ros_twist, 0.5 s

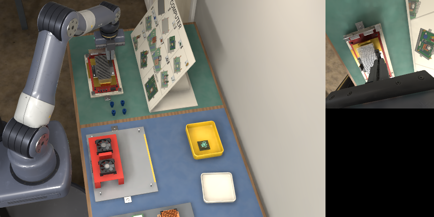R 376 415 905, 0 0 -100, 100 0 0, 4. Base. Camera 236 -845 2269, 17 57 -80, 98 -21 6

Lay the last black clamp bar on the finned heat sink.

twist: {linear: {x: 0.005, y: -0.027, z: -0.025}, angular: {x: 0.00, y: 0.00, z: 0.00}}
gripper: {position: 0.000}
cmd_vel: {linear: {x: 0.000, y: 0.000}, angular: {z: 0.000}}
